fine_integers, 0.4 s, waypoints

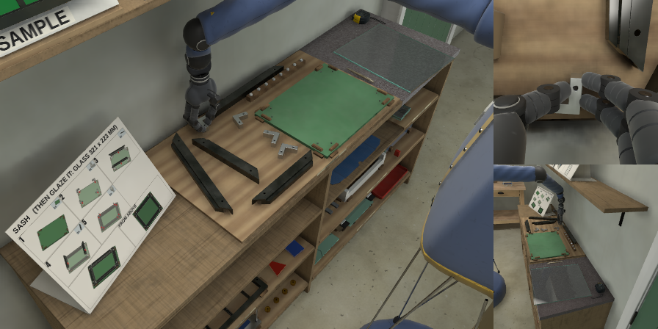R 946 -121 43, 0 0 -100, 25 97 0, 10, tips 0 -17 176, 15 16 178, -15 16 178. Base. Camera 162 823 1124, 37 -58 -73, -84 -54 0
94574,-12140,4267,3992,31136,36,1046,0,-1718,17615,1517,1595,17783,-1517,1561,17777,0,0,0

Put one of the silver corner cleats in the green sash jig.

94565,-12186,5056,3989,31134,36,0,0,-231,16981,1517,442,17332,-1517,430,17316,-1,11,1
